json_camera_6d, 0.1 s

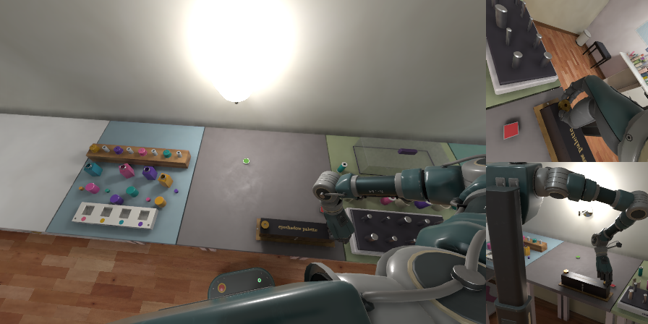R 323 242 710, 1 53 85, 56 70 -45, 20, tips 15 30 124, 24 65 125, 6 65 125, -10 43 56, -22 41 51. Base. Camera 822, 0 -52 -85
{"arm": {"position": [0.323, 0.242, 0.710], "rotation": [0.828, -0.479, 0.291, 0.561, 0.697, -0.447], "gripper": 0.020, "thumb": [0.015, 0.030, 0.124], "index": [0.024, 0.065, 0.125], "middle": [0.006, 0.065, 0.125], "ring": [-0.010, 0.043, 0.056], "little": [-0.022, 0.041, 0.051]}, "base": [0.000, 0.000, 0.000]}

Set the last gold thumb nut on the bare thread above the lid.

{"arm": {"position": [0.324, 0.243, 0.709], "rotation": [0.972, -0.207, 0.112, 0.235, 0.822, -0.519], "gripper": 0.005, "thumb": [0.015, 0.042, 0.120], "index": [0.023, 0.059, 0.124], "middle": [0.006, 0.060, 0.123], "ring": [-0.010, 0.043, 0.056], "little": [-0.021, 0.041, 0.052]}, "base": [0.000, 0.000, 0.000]}
